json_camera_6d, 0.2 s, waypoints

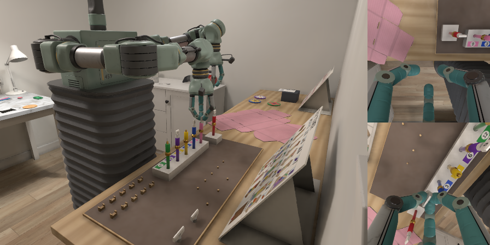R 70 -21 884, 6 95 32, -84 -13 52, 1, tips 0 -11 146, 6 5 144, -5 5 145. L 136 -182 1098, 0 94 35, -5 35 -94, 35, tips 0 26 147, 22 -13 146, -22 -13 146. Base. Camera 1274, 0 -94 -35
{"right": {"position": [0.070, -0.021, 0.884], "rotation": [-0.535, 0.298, -0.791, -0.843, -0.127, 0.523], "gripper": 0.001, "thumb": [0.000, -0.011, 0.146], "index": [0.006, 0.005, 0.144], "middle": [-0.005, 0.005, 0.145]}, "left": {"position": [0.136, -0.182, 1.098], "rotation": [0.999, 0.016, -0.045, -0.048, 0.348, -0.936], "gripper": 0.035, "thumb": [0.000, 0.026, 0.147], "index": [0.022, -0.013, 0.146], "middle": [-0.022, -0.013, 0.146]}, "base": [0.000, 0.000, 0.000]}

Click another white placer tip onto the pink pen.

{"right": {"position": [0.070, -0.045, 0.936], "rotation": [-0.532, 0.302, -0.791, -0.844, -0.121, 0.522], "gripper": 0.012, "thumb": [0.000, 0.009, 0.135], "index": [-0.013, -0.008, 0.129], "middle": [0.016, -0.010, 0.127]}, "left": {"position": [0.136, -0.182, 1.098], "rotation": [0.999, 0.016, -0.045, -0.048, 0.348, -0.936], "gripper": 0.035, "thumb": [0.000, 0.026, 0.147], "index": [0.022, -0.013, 0.146], "middle": [-0.022, -0.012, 0.147]}, "base": [0.000, 0.000, 0.000]}
